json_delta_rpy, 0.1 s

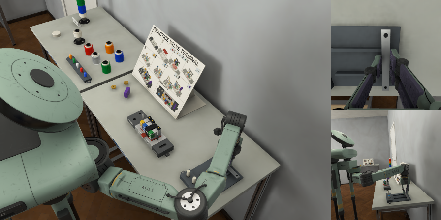R 737 -90 36, 0 0 -100, 99 12 0, 15. Base. Camera 152 -645 1115, 33 62 -71, 88 -47 1

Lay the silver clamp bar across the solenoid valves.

{"arm": {"position": {"x": -0.5, "y": 0.1, "z": 6.8}, "rotation": {"roll": 0.0, "pitch": 0.0, "yaw": -0.2}, "grip": 0.06}}
